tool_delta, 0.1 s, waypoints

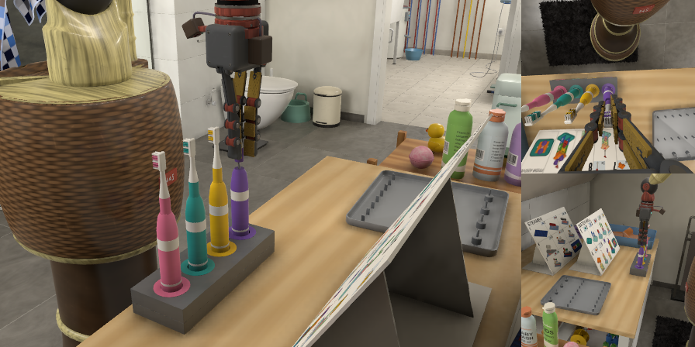R -33 267 746, -1 100 1, 51 0 86, 11. Base. Camera 1262, 0 39 92, 100 0 0

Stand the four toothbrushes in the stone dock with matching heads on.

R501500518500500500489 B501501500
